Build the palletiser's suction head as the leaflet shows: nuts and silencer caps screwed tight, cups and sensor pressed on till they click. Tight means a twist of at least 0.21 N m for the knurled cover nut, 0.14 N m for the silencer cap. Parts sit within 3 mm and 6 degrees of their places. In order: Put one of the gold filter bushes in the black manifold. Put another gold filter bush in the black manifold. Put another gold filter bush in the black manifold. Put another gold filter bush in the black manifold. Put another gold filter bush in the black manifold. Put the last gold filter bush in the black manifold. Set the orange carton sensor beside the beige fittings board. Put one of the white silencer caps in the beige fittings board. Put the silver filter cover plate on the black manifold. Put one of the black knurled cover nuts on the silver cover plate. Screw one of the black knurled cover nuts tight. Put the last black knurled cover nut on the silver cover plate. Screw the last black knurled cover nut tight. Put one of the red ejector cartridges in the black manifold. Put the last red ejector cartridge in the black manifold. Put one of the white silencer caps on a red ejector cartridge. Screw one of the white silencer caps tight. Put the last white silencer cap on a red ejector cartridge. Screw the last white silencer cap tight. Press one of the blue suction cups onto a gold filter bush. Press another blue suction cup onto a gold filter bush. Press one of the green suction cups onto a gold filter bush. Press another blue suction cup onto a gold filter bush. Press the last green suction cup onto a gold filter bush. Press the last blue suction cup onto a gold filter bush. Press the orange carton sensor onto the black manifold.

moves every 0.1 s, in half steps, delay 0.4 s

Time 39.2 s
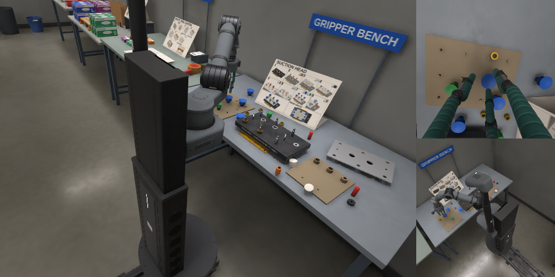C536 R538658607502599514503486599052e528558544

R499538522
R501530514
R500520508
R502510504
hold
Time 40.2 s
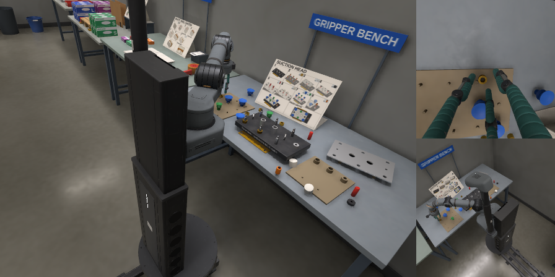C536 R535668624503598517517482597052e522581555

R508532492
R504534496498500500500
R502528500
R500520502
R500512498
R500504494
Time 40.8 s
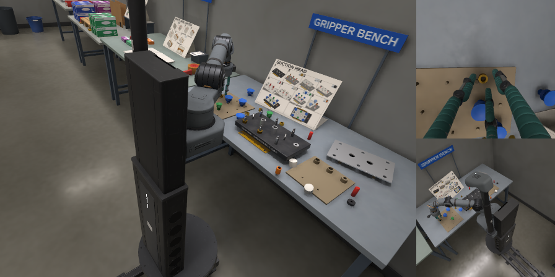C536 R536672622503599517517483597048e523582555

R500504494
R500504496500500500482
hold
R498504496
hold
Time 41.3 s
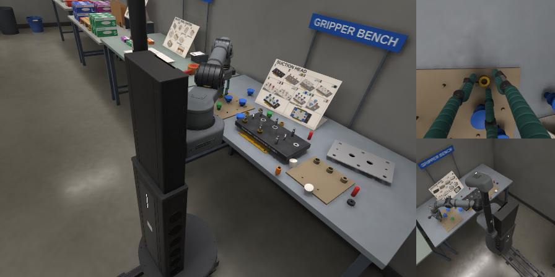C536 R536677622503599516517483597048e523585555

hold
hold
hold
R498502502500500498489
R498502502
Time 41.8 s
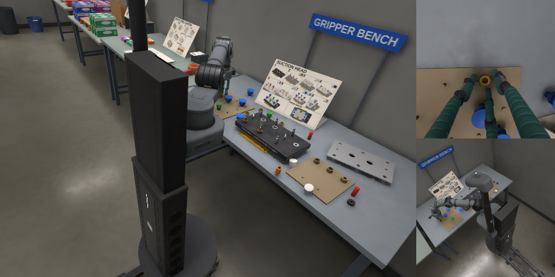C536 R536677621503599516517483597043e523584555

R500502502500500500500
hold
R500498502
R500484502500500500493
R500464500500500500504
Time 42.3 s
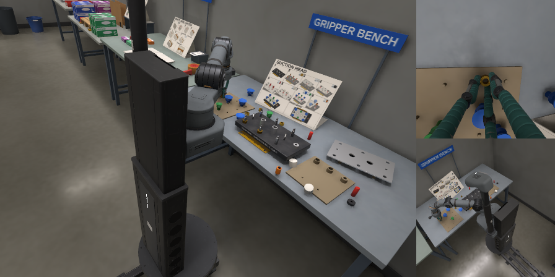C536 R536677621504599516517484597025e523584555

R503444490
R511438475
R522446453
R532458430
R539472412
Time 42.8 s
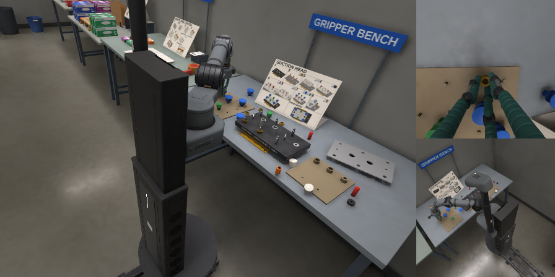C536 R536673621504599516517484597024e523581555

R541484404e541430442
R543488402
R545490401
R545490401
R543490402498500500500
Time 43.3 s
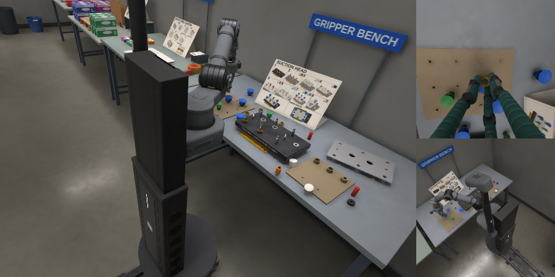C536 R542660607504598517517483597024e528559545

R543490404
R545490401
R545488401
R543488404
R543490406
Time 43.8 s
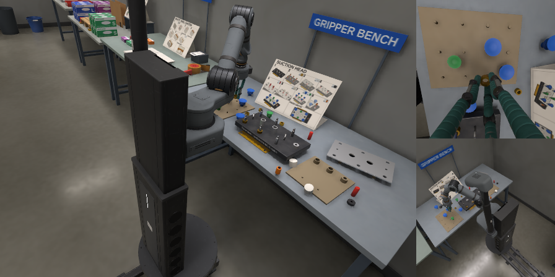C536 R554657580504598517517483597024e538544528

R543490406
R545490403
R545490401
R543490402
R543488404
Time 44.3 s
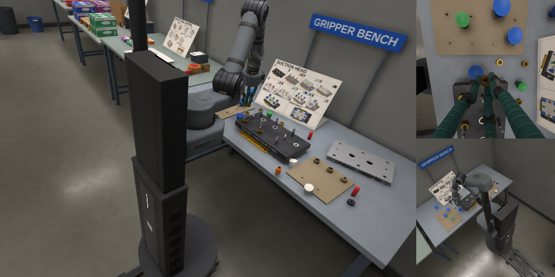C536 R566654553504598517517483597024e547535510

R543490404
R545490403
R543490404
R543490404
R543490406
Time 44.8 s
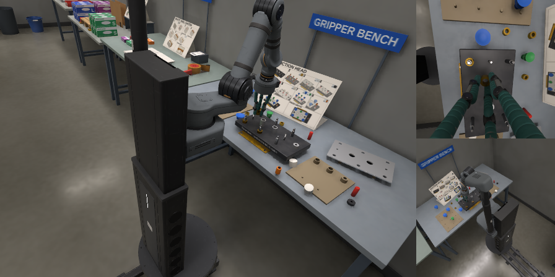C536 R578651526504599517516483597024e555530489

R541492410
R534498424
R525506445
R514514469
R505518490
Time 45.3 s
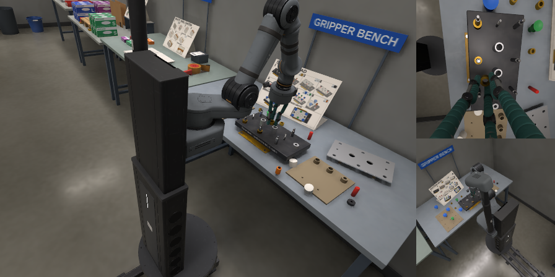C536 R590648500503599517517483597024e560527468

hold
hold
R500500500
hold
hold
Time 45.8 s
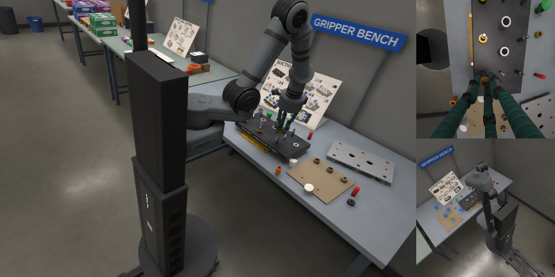C536 R596650487503599517517483597024e565528460

hold
hold
R498508504490500507500
R498518508483500513500
R500522508483500513500
R500520502488500507500
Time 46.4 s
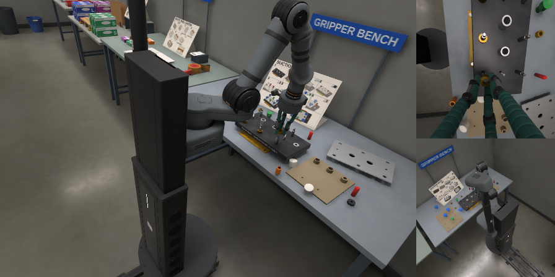C536 R596651487503599516517483597024e565529461

R500516498494500502500
R500512498
hold
hold
hold
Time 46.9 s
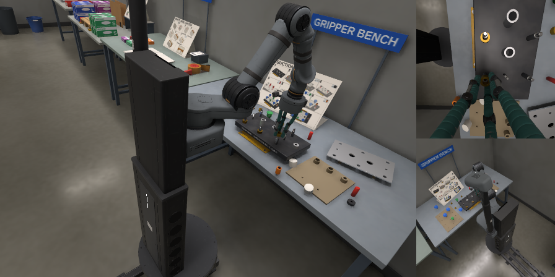C536 R596655488495600505518496598024e570532469

hold
R500512500
R500524500
R500532500
R498534502
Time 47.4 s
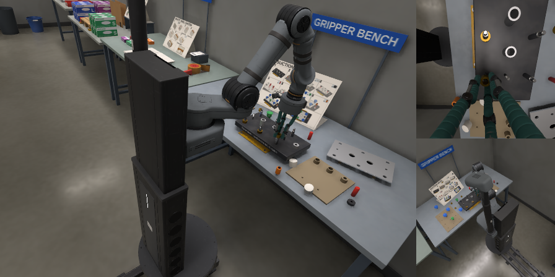C536 R596657488495600504517497598024e572533470

R500530500
R498524500
R498518500
R500514500500502500527
hold
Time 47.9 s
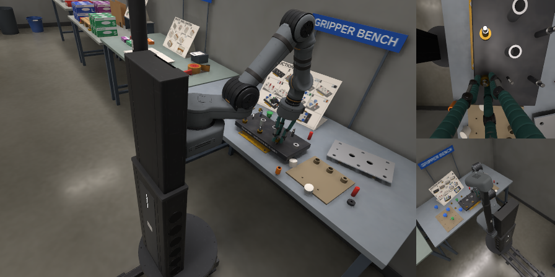C536 R596664488495600504517497598024e576537472

hold
R500504500
hold
hold
R500498500
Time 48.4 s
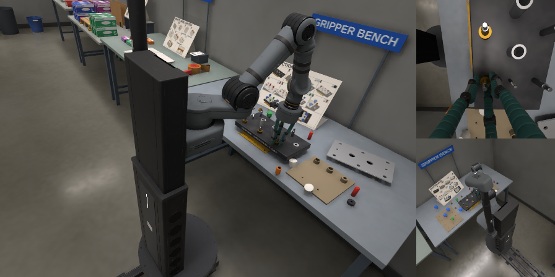C536 R595667488495600504518497598032e579540474

R500484500
R502466502
R499450510
R495442524500500500495
R489450551500504500500
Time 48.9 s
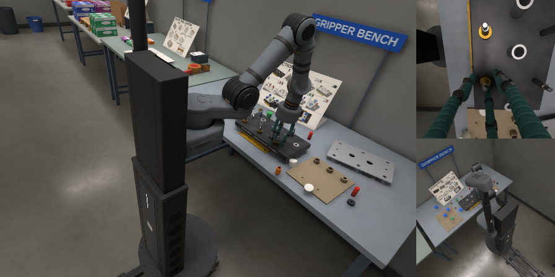C536 R595667488495600504518497598050e579540474

R482464573498506500500
R479480591498508498500
R475494599498510498500
R474498604498510500500
R475498601498508500500
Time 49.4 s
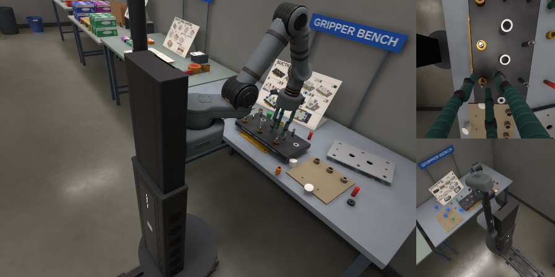C536 R594654495495600505520496598046e570533473

R475498599500508498500
R475498601500508498500
R475498601500508498500e481522561
R475498601500508498500e481526561
R475498599500508498500
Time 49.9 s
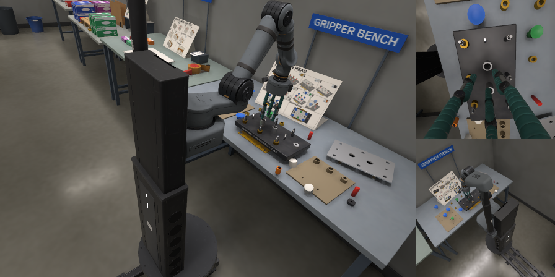C536 R587652523497600502528499596046e563534491

R473500600500508498500
R473506600500510498500
R477512593500510498500
R484524573500506498500
R489536551500504498500
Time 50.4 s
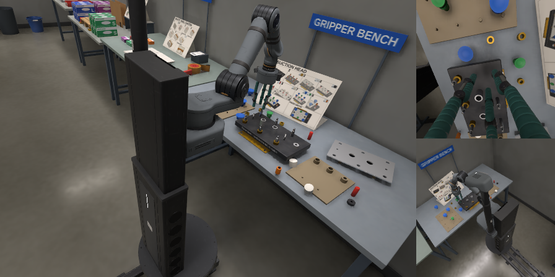C536 R580651551498600501536500593046e557540510

R492542532
R497546520
R499548510
R500544504
R500534502
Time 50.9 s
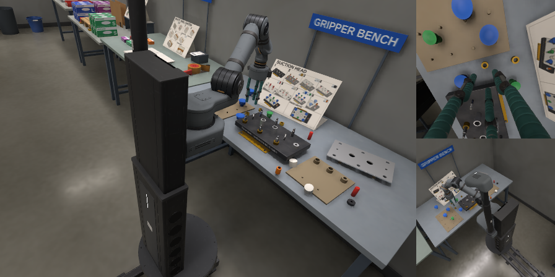C536 R575657571499600499543501590046e553551526

R500522500
R500510500
hold
hold
hold
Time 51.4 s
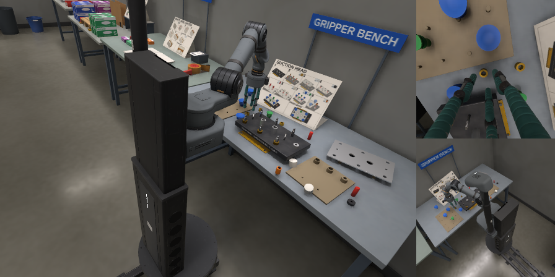C536 R575669573500600499542501591046e554559532

hold
R496516498500500500494
R492532498
R492540500
R494538500
R498528500
R500518500
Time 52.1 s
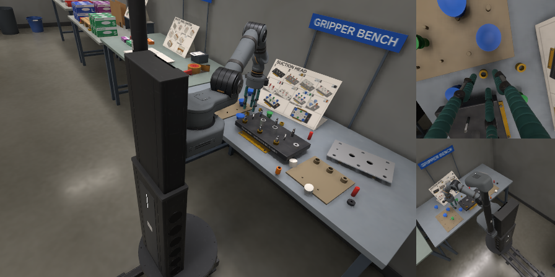C536 R575671573500600500542500591045e554560532

R500508500
hold
hold
R500500500500500500479
hold
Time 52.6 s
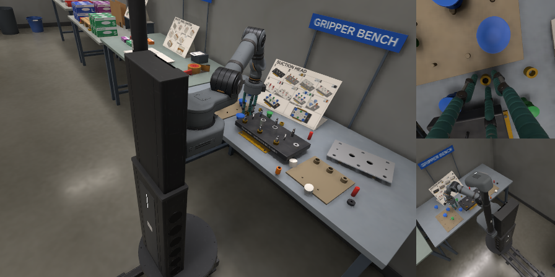C536 R573679573500600500542500591040e555565535

hold
hold
hold
hold
R500498500
R500484500500500500493
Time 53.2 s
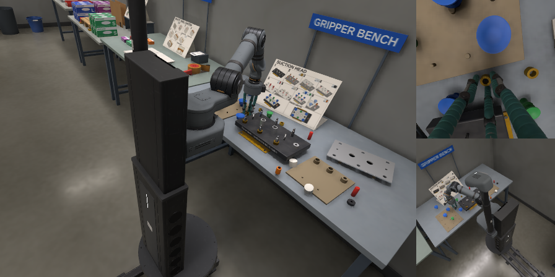C536 R573680573500600500542500591028e555566535

R500468500500500500504
R502452496
R505442490
R513438479
R520438467
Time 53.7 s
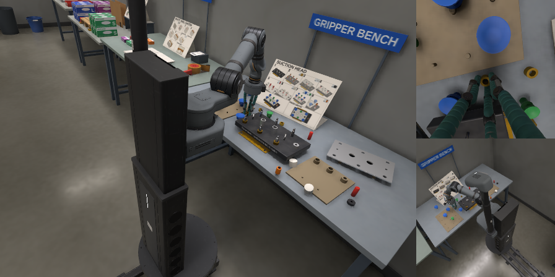C536 R573678573500600500542500591024e555565534

R529440452
R535442440
R539448436
R537454438
R529470450
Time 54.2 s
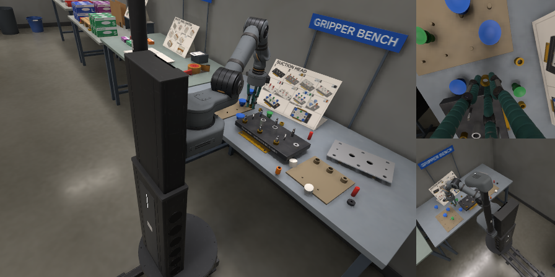C536 R576663568500600500542499591024e554553527

R520488465
R511504481
R504512494
R500510500
hold
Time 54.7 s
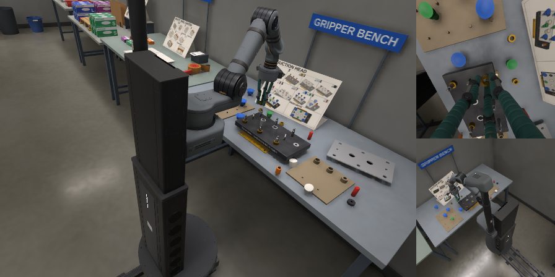C536 R585649552500600501542499591024e558542513

hold
hold
hold
hold
hold
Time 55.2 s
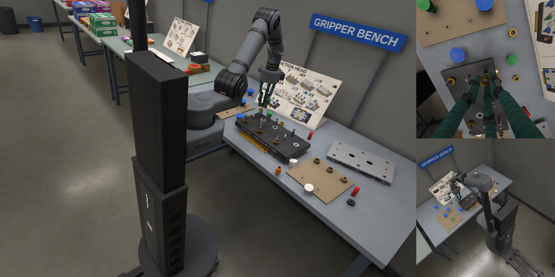C536 R587651550500600500542500591024e559543512

R502508500
R504516498
R502518498
R502516500
R500514500
R500512500
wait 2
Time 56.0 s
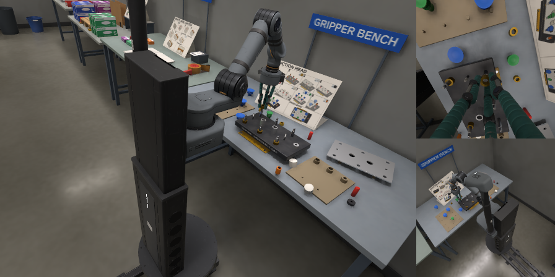C536 R587654550500600500542500591024e560544513

hold
R500512500
R500524500
R500532500
R500534500
